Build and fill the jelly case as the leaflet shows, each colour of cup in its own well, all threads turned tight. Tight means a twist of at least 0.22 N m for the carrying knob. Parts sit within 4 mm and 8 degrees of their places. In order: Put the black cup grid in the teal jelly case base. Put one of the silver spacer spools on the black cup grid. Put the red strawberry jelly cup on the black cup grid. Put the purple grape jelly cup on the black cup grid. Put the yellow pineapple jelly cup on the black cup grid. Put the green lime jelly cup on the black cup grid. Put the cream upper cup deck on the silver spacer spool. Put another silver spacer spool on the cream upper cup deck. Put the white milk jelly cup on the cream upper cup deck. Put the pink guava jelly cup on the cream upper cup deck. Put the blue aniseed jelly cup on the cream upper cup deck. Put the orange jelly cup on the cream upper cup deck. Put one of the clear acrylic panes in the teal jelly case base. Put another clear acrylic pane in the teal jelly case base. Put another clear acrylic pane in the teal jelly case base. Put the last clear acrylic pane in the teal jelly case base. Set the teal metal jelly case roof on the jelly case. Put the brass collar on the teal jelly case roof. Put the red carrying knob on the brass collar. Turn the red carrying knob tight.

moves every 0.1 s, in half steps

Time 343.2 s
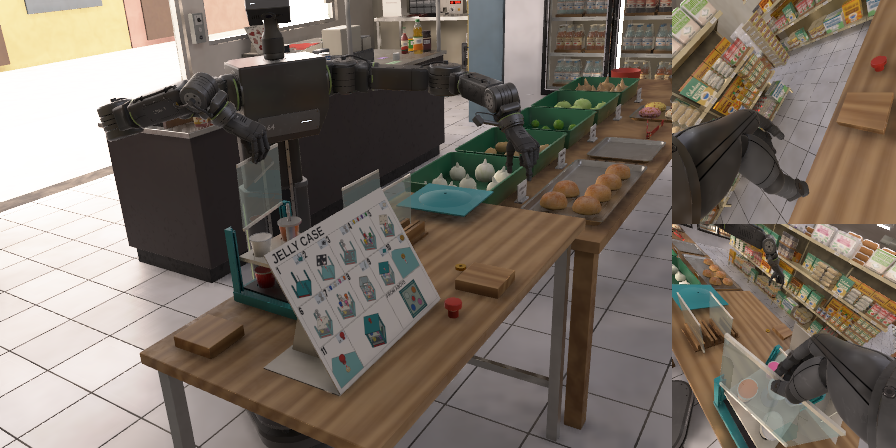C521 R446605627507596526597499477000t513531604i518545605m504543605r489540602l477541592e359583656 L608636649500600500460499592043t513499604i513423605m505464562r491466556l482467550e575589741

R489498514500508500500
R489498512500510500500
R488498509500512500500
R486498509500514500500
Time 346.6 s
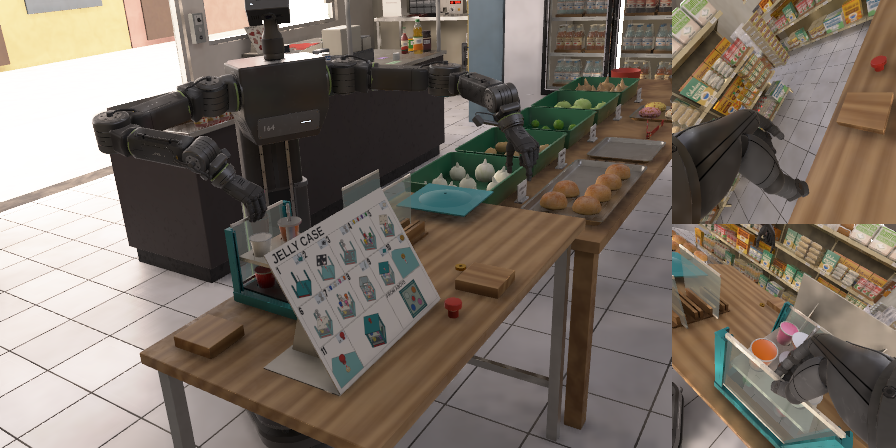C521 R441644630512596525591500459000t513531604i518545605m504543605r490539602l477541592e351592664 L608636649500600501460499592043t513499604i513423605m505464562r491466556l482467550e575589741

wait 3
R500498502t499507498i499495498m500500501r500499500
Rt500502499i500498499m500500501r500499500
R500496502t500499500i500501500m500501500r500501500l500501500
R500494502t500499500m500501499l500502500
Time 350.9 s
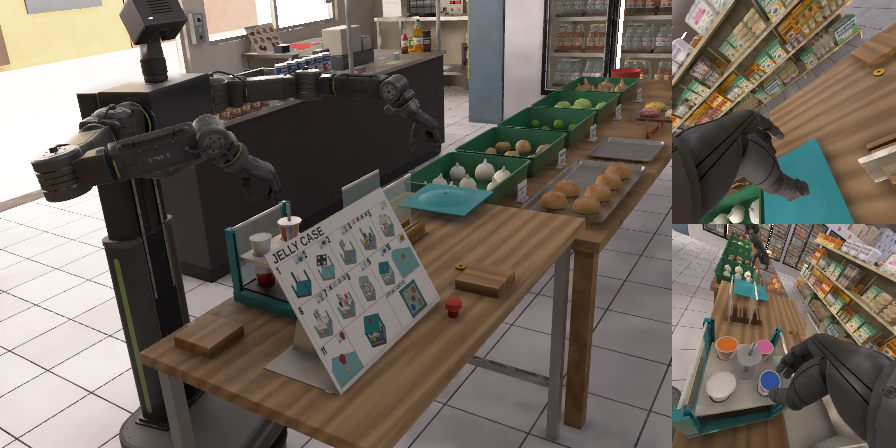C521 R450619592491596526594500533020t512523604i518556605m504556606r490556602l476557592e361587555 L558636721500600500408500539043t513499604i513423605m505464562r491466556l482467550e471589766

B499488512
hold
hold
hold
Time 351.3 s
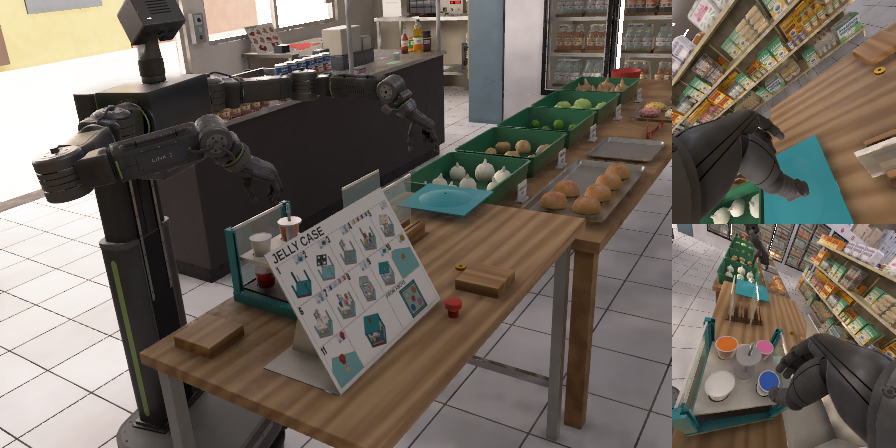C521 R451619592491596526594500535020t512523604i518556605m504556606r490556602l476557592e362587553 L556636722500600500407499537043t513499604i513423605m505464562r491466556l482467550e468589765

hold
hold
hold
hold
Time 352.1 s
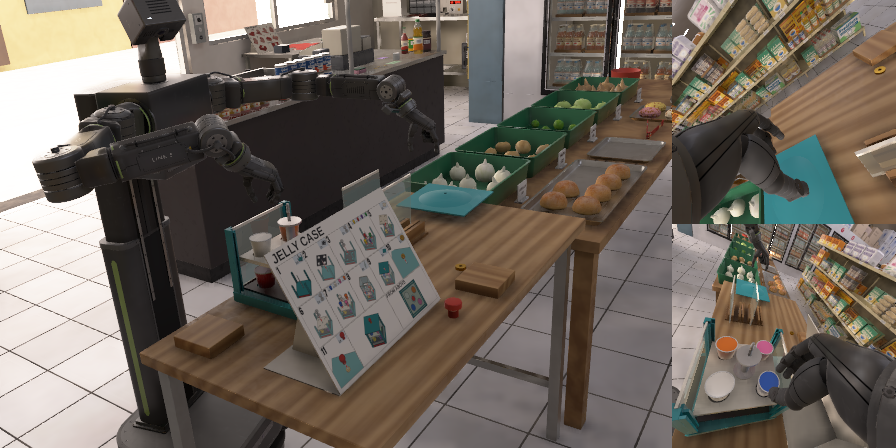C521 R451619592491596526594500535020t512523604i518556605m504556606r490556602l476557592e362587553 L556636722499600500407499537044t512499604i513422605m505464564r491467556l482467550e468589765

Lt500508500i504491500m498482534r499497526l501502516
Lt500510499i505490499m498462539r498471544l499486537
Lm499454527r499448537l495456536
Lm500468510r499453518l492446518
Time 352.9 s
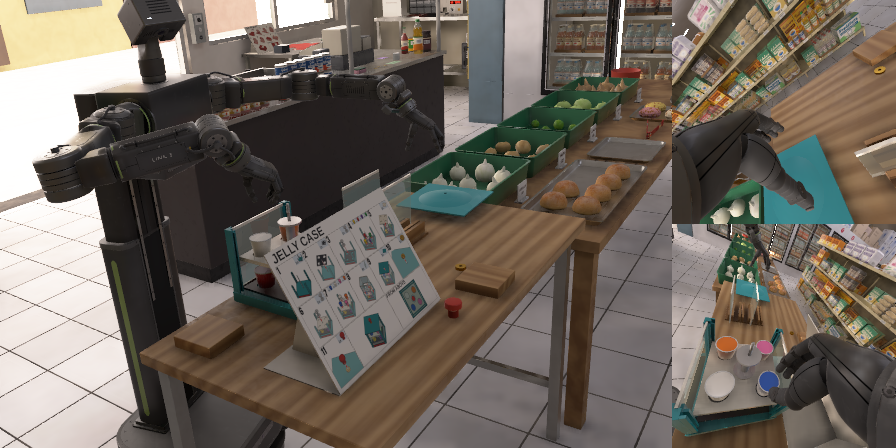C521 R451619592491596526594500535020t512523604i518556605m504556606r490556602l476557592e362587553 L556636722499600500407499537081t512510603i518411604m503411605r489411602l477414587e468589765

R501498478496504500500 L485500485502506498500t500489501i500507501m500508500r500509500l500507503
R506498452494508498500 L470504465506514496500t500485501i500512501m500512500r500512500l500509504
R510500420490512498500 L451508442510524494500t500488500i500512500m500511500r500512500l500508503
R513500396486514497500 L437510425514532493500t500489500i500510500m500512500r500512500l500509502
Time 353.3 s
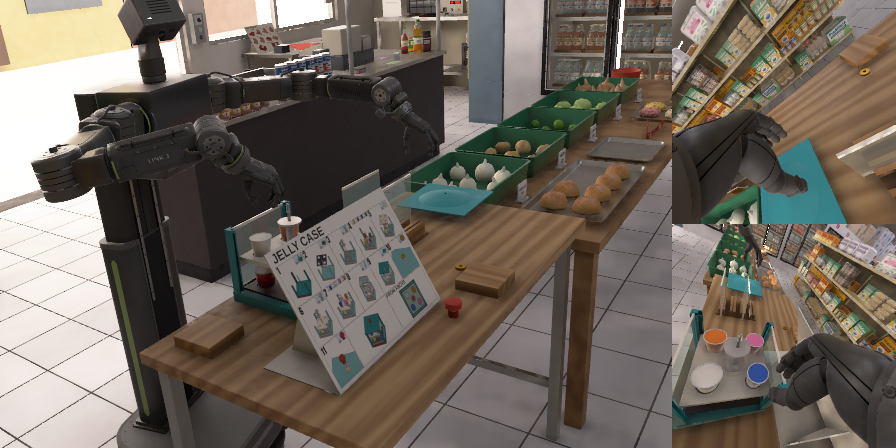C521 R453619583493597522595500530020t512523604i518556605m504556606r490556602l476557592e361587553 L551637716502600504411500546058t513494605i518425606m503423605r489425602l476424591e468590767

R515500383482518497500 L430512417516536493500t500488500i500511500m500512500r500512500l500512501
R517500377482518495500 L426512413516536491500t500487500i500511500m500512500r500512500l500512500
R517500377482520495500 L426514413516536491500t500488500i500511500m500512500r500512500l500511500e504498492
R517498377482520495500 L426512413516538493500t500494500i500509500m500509500r500504500l500503500
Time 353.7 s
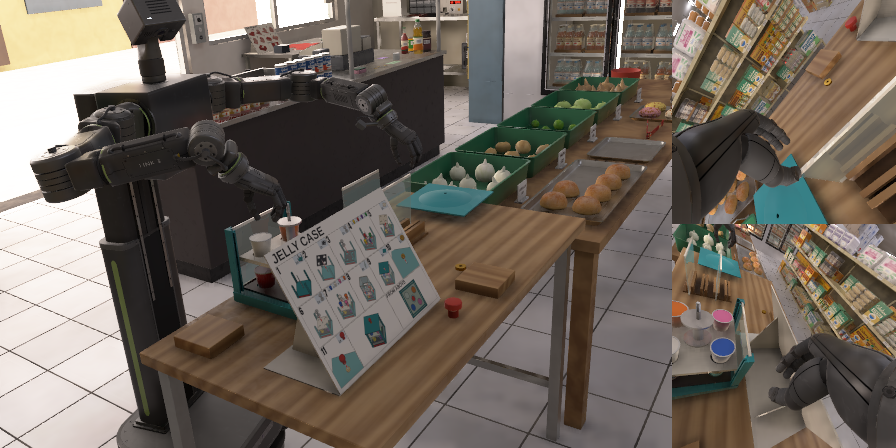C521 R456619561497599514598501520020t512523604i518556605m504556606r490556602l476557592e361587553 L539639701510599513423499564029t512480605i518438606m503439606r489440602l476439592e467590767

R517498377482520497500 L433512421514534495500t500497499i500504499m500502499r500504500l500503500
R517498379480518497500 L443510433512530495500t500500499i500502500m500501500r500501500
R517500391482516497500 L462506456508520496500t500499500i500502500m500501500r500503500l500503500
R514500407484514497500 L479502477t500495499i500504499m500503499
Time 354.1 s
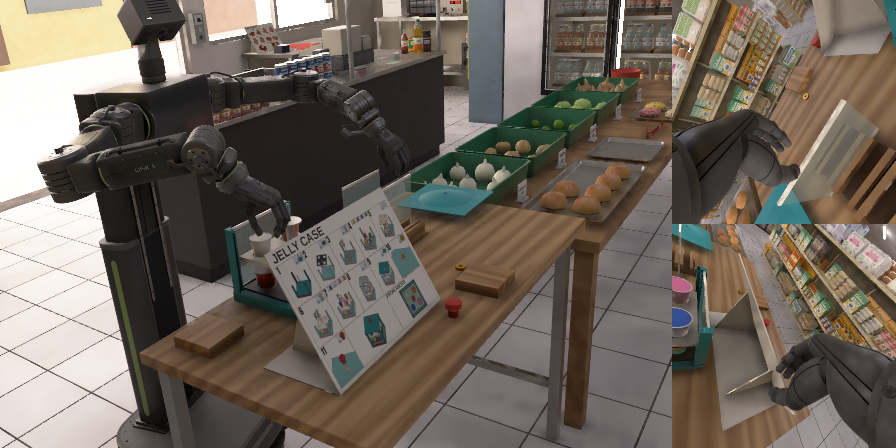C521 R459620540499600504600501509020t512523604i518556605m504556606r490556602l476557592e365587553 L531641690516597518434496575024t513478604i518442605m503441605r489443602l476441592e469590764

R509498438488510497500e518496501 Lt501492498i500505498m500503499
R503498468e512496501 L496500502t500499500i500501500m500503500r500501500
Re504494500 Lt500500501m500500501
Lt500497499i500502500m500501500
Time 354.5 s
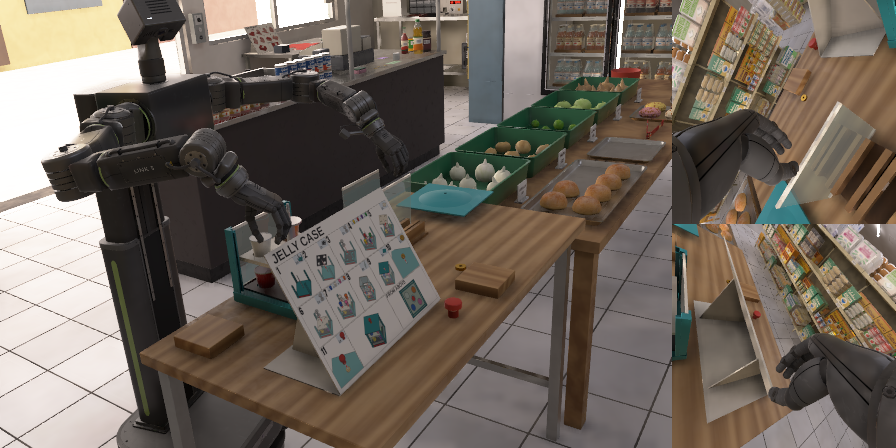C521 R460620534500600500600500506020t512523604i518556605m504556606r490556602l476557592e367586553 L530641690516597518435496576018t513475604i518444605m503443605r489444602l476442592e469590764

Lt500502500i500499500m500500501
Lt500503501i500499500m500501500
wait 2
R500498504
L500500504
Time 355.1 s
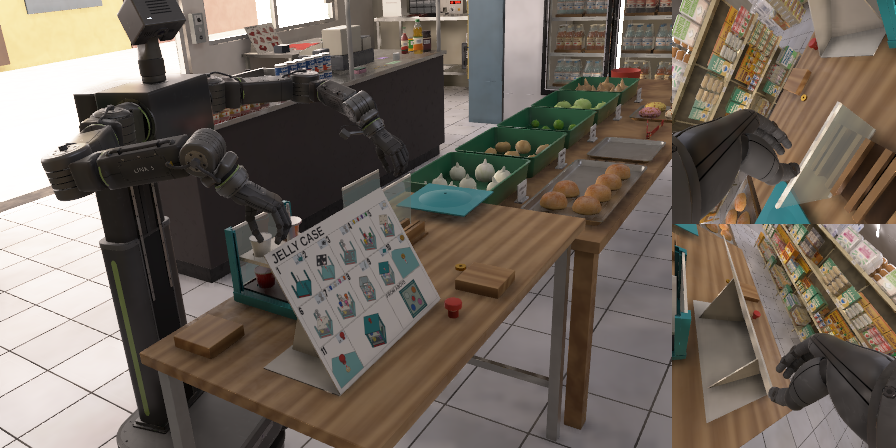C521 R460620534500600500600500506020t512523604i518556605m504556606r490556602l476557592e367586553 L530641690515597518435496576020t513477605i518444605m503444605r489444602l476442592e469590764

hold
hold
hold
L498510502
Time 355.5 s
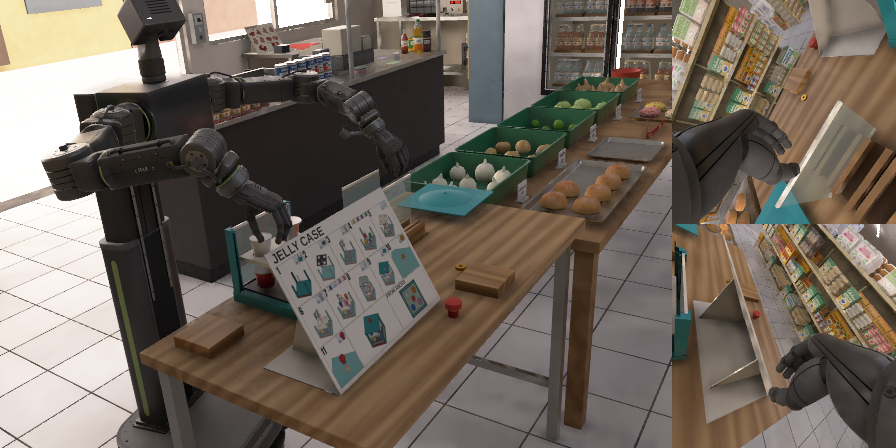C521 R460620534500600500600500506020t512523604i518556605m504556606r490556602l476557592e367586553 L530641690515597518435496576020t513477605i518444605m503444605r489444602l476442592e469590764

L498522502
L498536502
L498544502498500500500
L498546502
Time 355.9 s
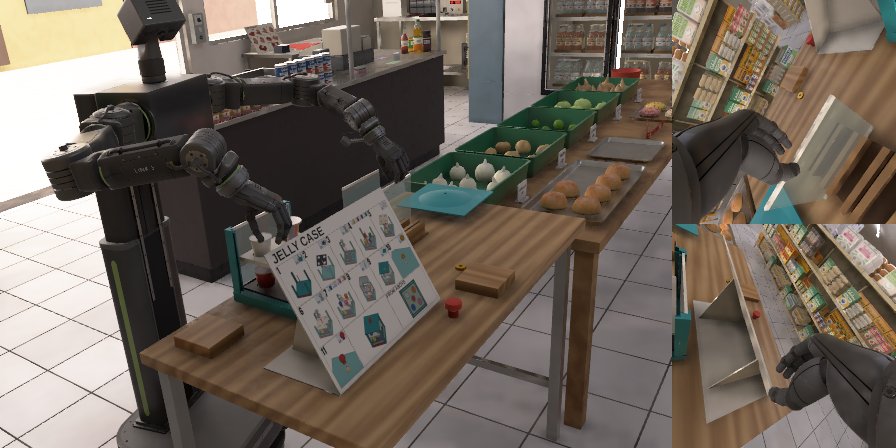C521 R460620534500600500600500506020t512523604i518556605m504556606r490556602l476557592e367586553 L530648690515597518435496576020t513477605i518444605m503444605r489444602l476442592e469592763

L498542502
L498530502
L498520502
L498510502
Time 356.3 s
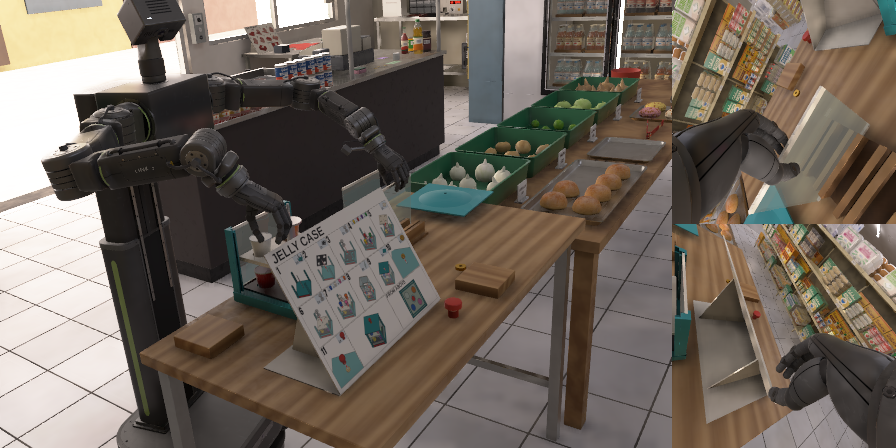C521 R460620534500600500600500506020t512523604i518556605m504556606r490556602l476557592e367586553 L530653690515597518435497576020t513477605i518444605m503444605r489444602l476442592e469595763

hold
hold
Lt500496500i500501500m500503500r500503500l501504500
Lt500494500i500503500m500505500r500505500l501506500
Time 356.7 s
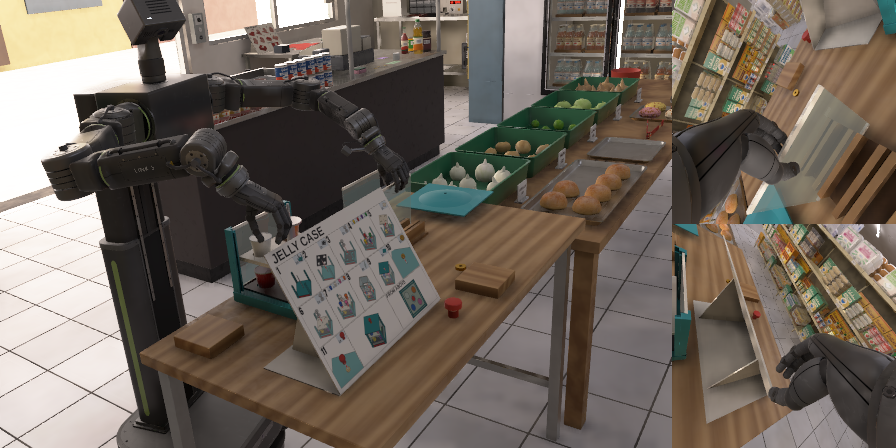C521 R460620534500600500600500506020t512523604i518556605m504556606r490556602l476557592e367586553 L530653690515597518435497576017t513475605i518445605m503446605r489446602l477444592e469595763

Lm500505500r500505500l500506500
Lt500495500i500504501m500505500r500505500l500506500
Lt500495500m500505500r500505500l500506500
Lt500495500i500505500m500505500r500505500l500506500
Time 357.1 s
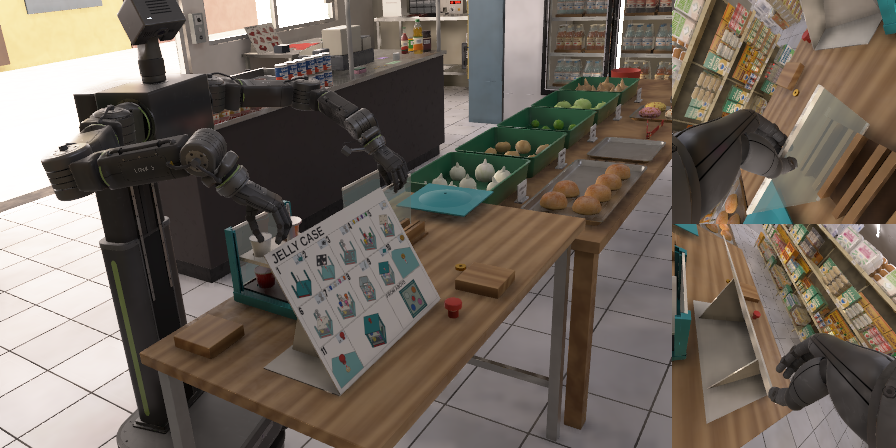C521 R460620534500600500600500506020t512523604i518556605m504556606r490556602l476557592e367586553 L530653690515597518435497576006t513469605i518449606m503452605r489452602l477452592e469595763

Lt500495500i500507500m500505500r500505500l500505500
Lt500495500i500507500m500505500r500505500
Lt500498499i500503499m500501499r500505500l500503500
L498500502t500493497i500503498m500501499
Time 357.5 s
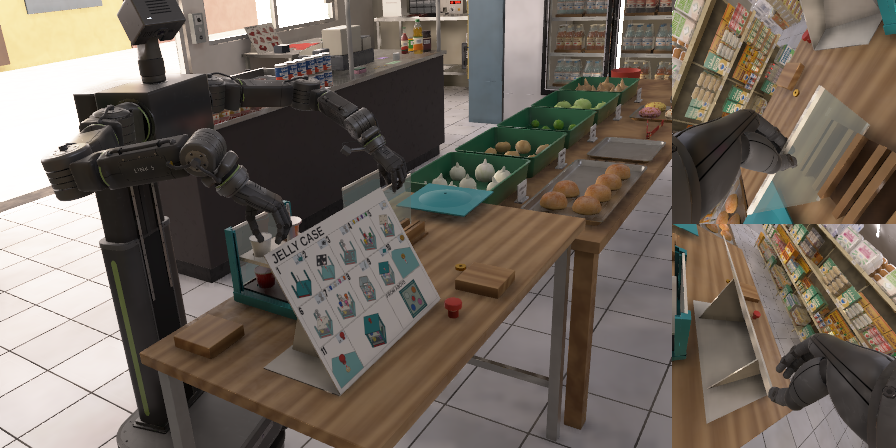C521 R460620534500600500600500506020t512523604i518556605m504556606r490556602l476557592e367586553 L530653690515597518435497576001t513468605i518453606m503455605r489458603l476457592e469595763

Lt501487495i499504497
Lt501486495i499506498m500502499r500502499
Lm500503498
Li500507497r501503498
Li500507497
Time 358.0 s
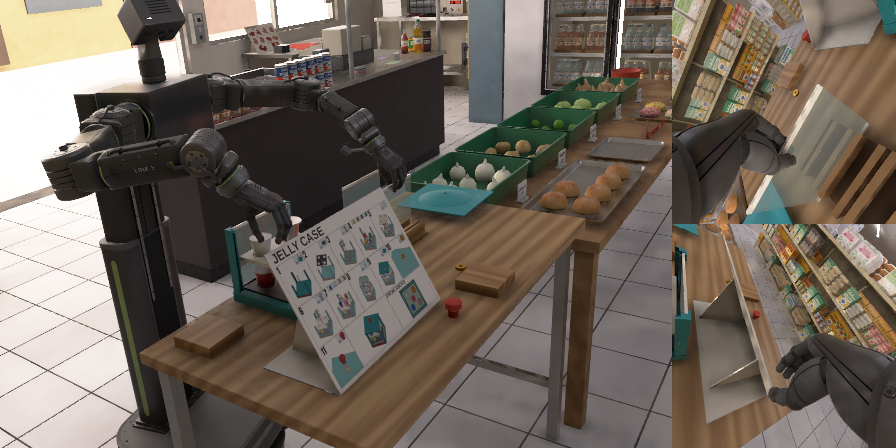C521 R460620534500600500600500506020t512523604i518556605m504556606r490556602l476557592e367586553 L530653690515597518435496576000t513466605i518453605m503455605r489458602l476457592e469595763

Lm501503499
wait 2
L498486502t500489496r500501499
L498474500i499506498
L496460498500502498500
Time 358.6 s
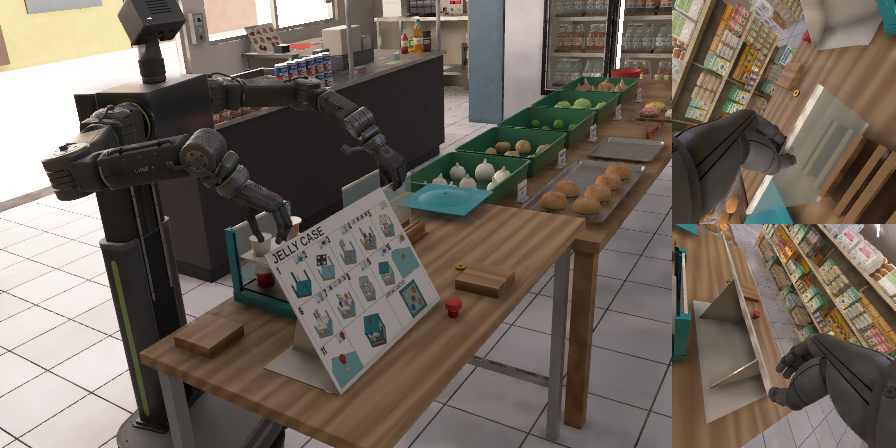C521 R460620534500600500600500506020t512523604i518556605m504556606r490556602l476557592e367586553 L530652690515597518435496576000t513466605i518452605m504455605r489458602l476457592e469595763

L492452494500506498500t500490496m500502499e502476502
L486438489498512500500i500506498
L481428485498516500500
L475418479500524500500
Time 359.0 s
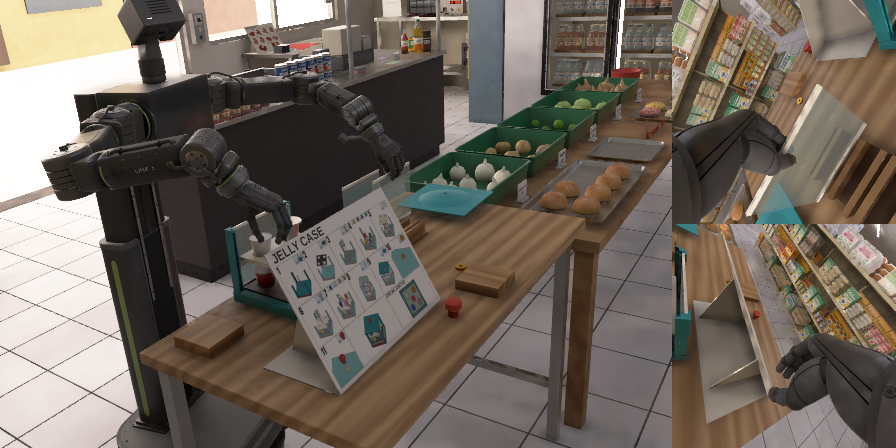C521 R460620534500600500600500506020t512523604i518556605m504556606r490556602l476557592e367586553 L529642688517597516439497579000t513466604i518452606m504455605r489458602l476457592e469591764

L469410473500528500500t500491497r500501500
L462402464500536500500
L456398460498540500500
L450398454498546500500
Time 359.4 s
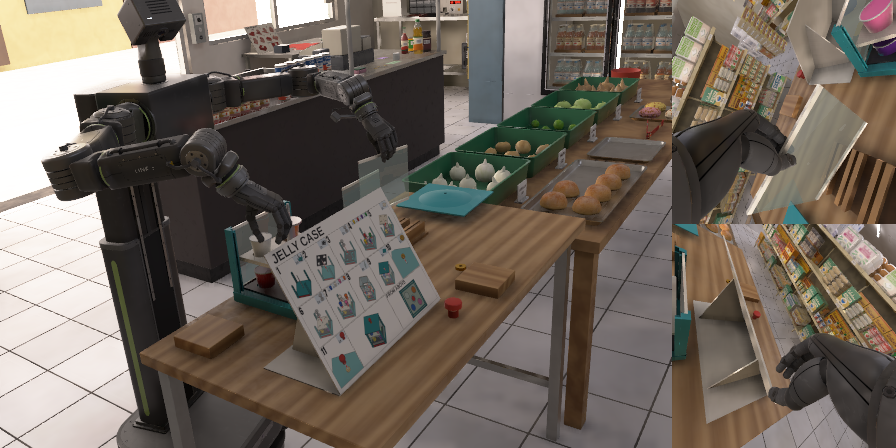C521 R460620534500600500600500506020t512523604i518556605m504556606r490556602l476557592e367586553 L523626683520597513456497590000t513466604i518452606m504455605r489458602l476457592e469585764

L446404452498548502500
L440414445498548502500e513466471
L437424441498548500500
L431438435498548500500
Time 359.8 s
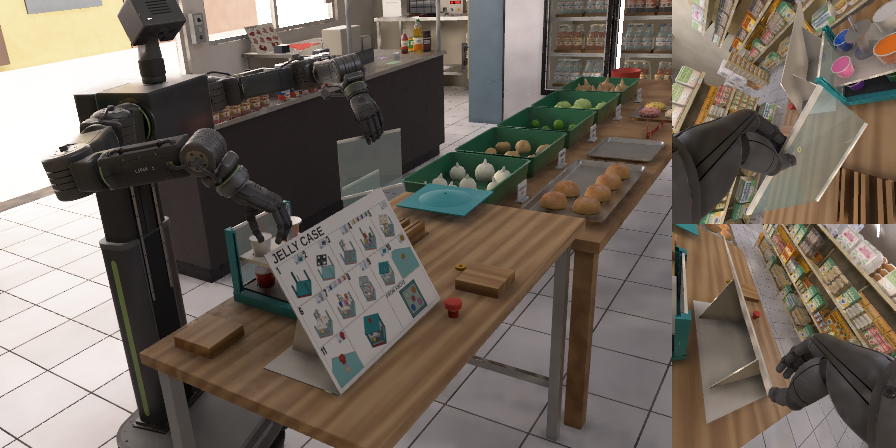C521 R460620534500600500600500506020t512523604i518556605m504556606r490556602l476557592e367586553 L514611673523597506483498598000t513466604i518452606m504455605r489458602l476457592e471580760

L425452431498550500500
L421466424498550500500
L417480422498550502500
L414490418498548502500
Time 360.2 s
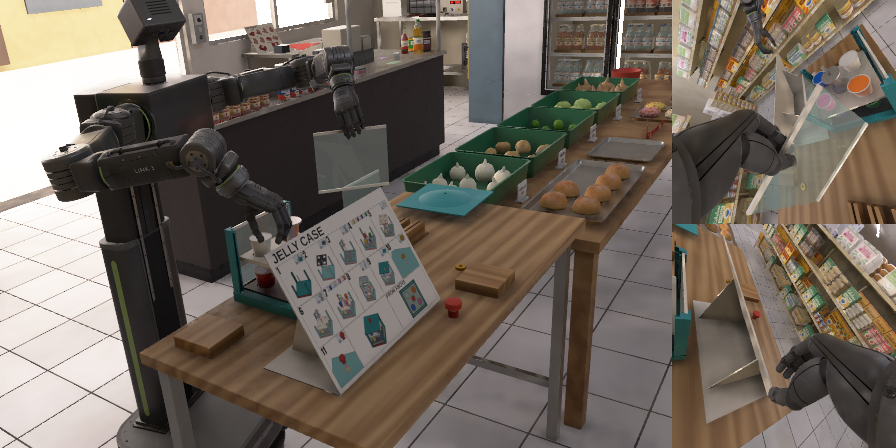C521 R460620534500600500600500506020t512523604i518556605m504556606r490556602l476557592e367586553 L501605660523597498512499599000t513466604i518452606m504455605r489458602l476457592e474578752

L412496416498548500500e519496433
L414498416498546500500
L417498420498544500500
L425498429498540500500
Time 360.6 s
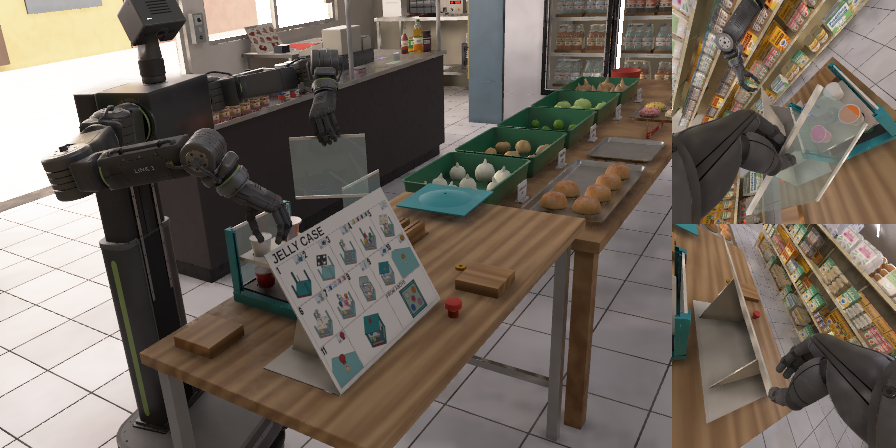C521 R460620534500600500600500506020t512523604i518556605m504556606r490556602l476557592e367586553 L486604645522597492539499592000t513466604i518452606m504455605r489458602l476457592e477578740

L435498437498536500500
L442498445498532502500
L450498454498528502500
L463498470
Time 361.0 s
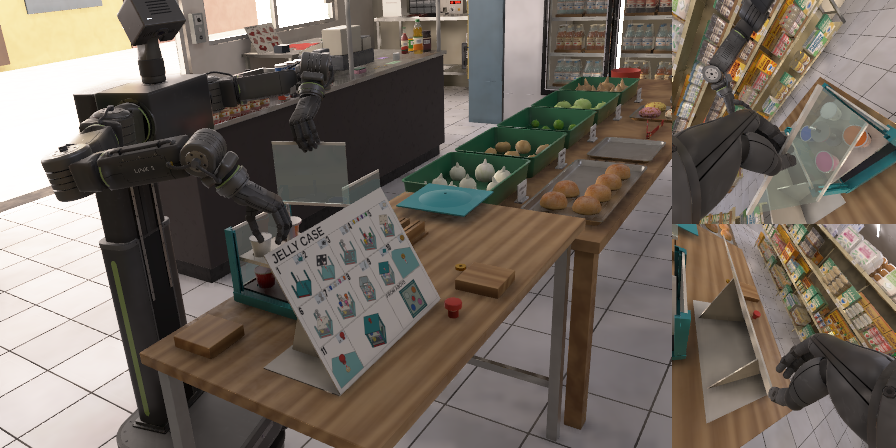C521 R460620534500600500600500506020t512523604i518556605m504556606r490556602l476557592e367586553 L475604634519597487557500582000t513466604i518452606m504455605r489458602l476457592e478579729

L481498487498510500500
hold
hold
hold
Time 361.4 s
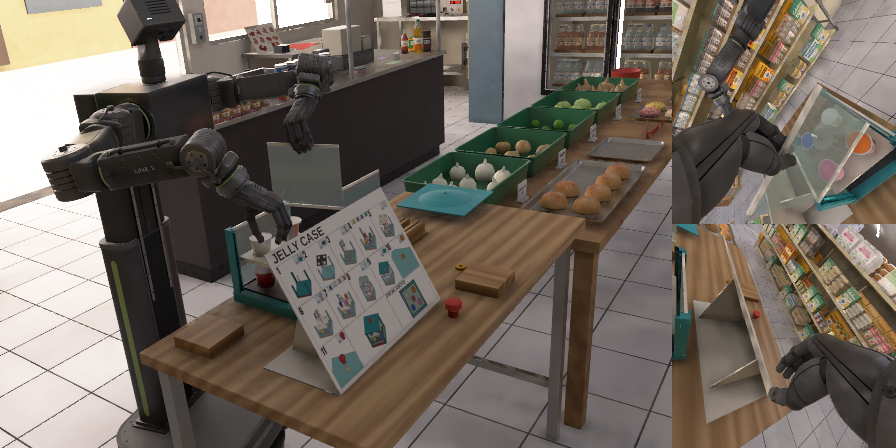C521 R460620534500600500600500506020t512523604i518556605m504556606r490556602l476557592e367586553 L473604632518597485561501579000t513466604i518452606m504455605r489458602l476457592e478579727

hold
hold
hold
L500502504
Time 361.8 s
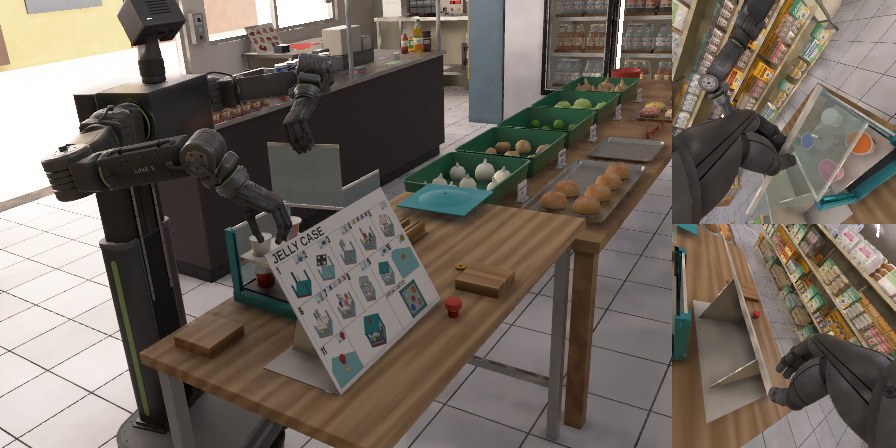C521 R460620534500600500600500506020t512523604i518556605m504556606r490556602l476557592e367586553 L473604632518597485561501579000t513466604i518452606m504455605r489458602l476457592e478579727

L500508504
L502512506
L502512506500502498500
L502512506t499491497m500503499r501502499
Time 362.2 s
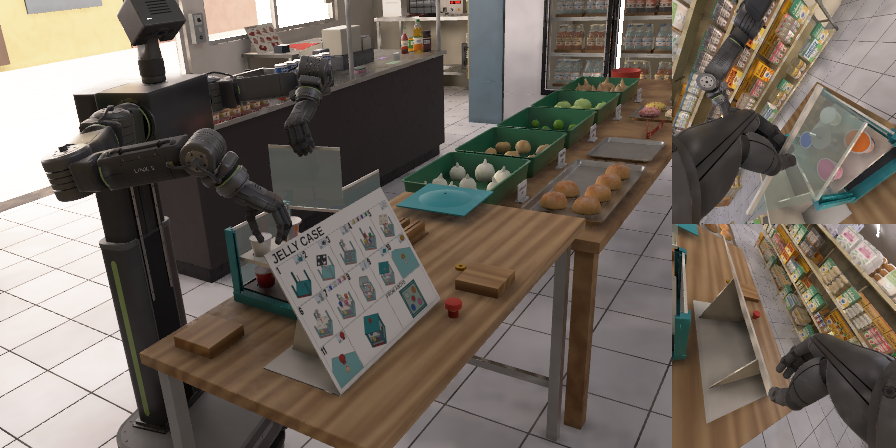C521 R460620534500600500600500506020t512523604i518556605m504556606r490556602l476557592e367586553 L474606632519597485561500579000t513466604i518452606m504455605r489458602l476457592e478581728

L504508506500502500500
L508504508500502500500
L510500510500504500500
L511500513500504500500
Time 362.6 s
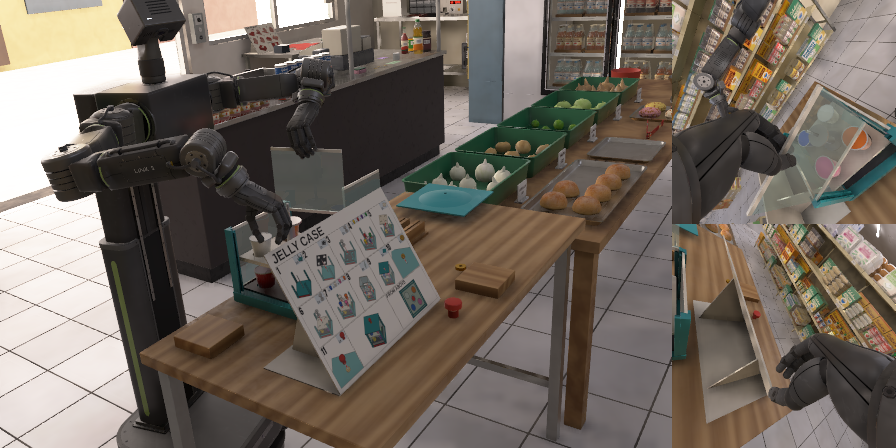C521 R460620534500600500600500506020t512523604i518556605m504556606r490556602l476557592e367586553 L475608633519597485562500578000t513466605i518452606m503455605r490458602l476457592e478582728

L511498513500506500500
L509498512500508500500
L507498512500510500500e500498500
L507500514500512500500r500501500e500498502
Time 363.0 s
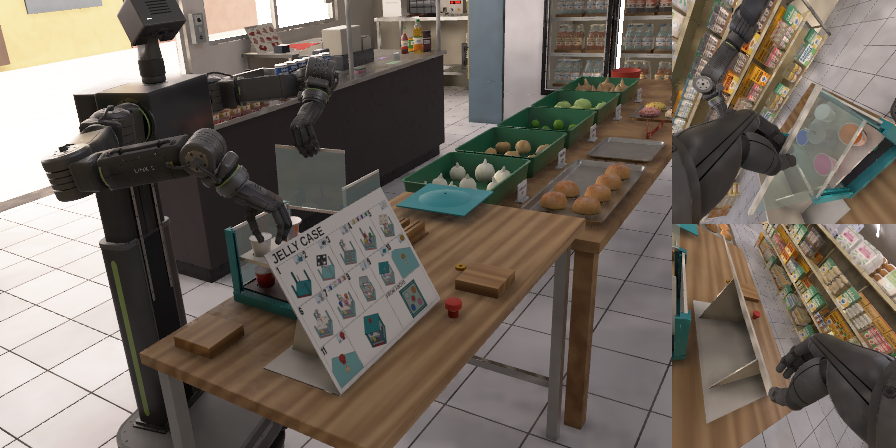C521 R460620534500600500600500506020t512523604i518556605m504556606r490556602l476557592e367586553 L477608634518597484566500575000t513466605i518452605m503455605r490458602l476457592e478582729

L507498516500514500500e500496502
L507498516500516500500e500496500
L507498516500516500500e500496498
L505500514500516500500e500494498
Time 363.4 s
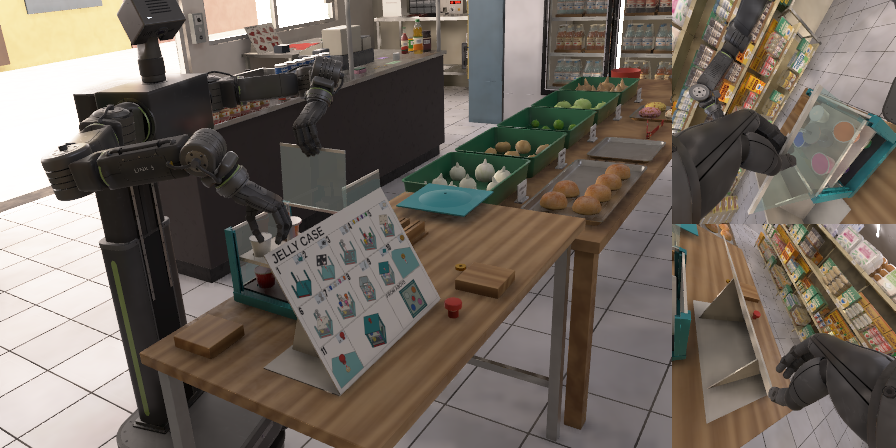C521 R460620534500600500600500506020t512523604i518556605m504556606r490556602l476557592e367586553 L478608637516597483572500569000t513466605i518452605m503455605r490458602l476457592e478581730

L503502512500514500500e500492498
L502504510e500490500
L500506508e500492500
L496508504e498490504
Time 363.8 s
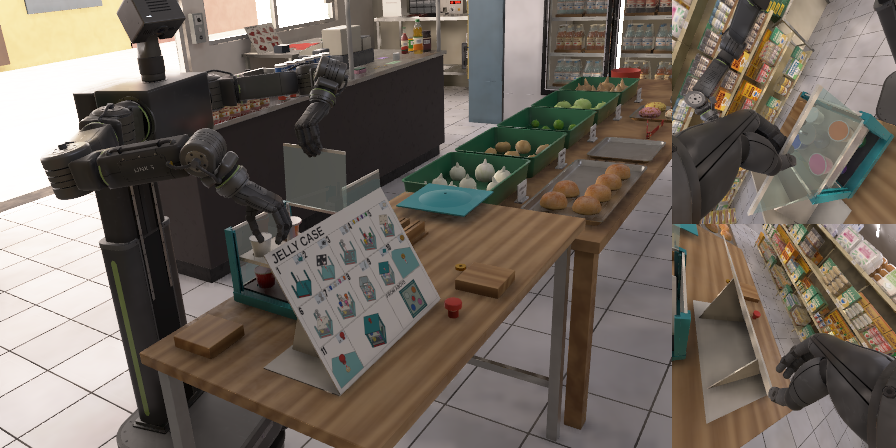C521 R460620534500600500600500506020t512523604i518556605m504556606r490556602l476557592e367585553 L479609638515597482576500565000t513466605i518452605m503455605r490458602l476457592e478580730

L494510502e498492504
L494512502
L496510502
hold
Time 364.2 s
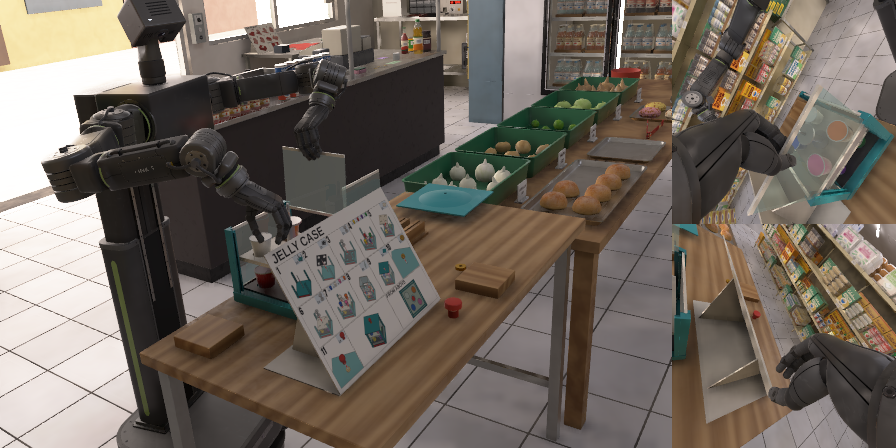C521 R460620534500600500600500506020t512523604i518556605m504556606r490556602l476557592e367586553 L478611638515597482576500565000t513466605i518452605m503455605r490458602l476457592e478579731

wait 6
L498498504
hold
hold
L496510502
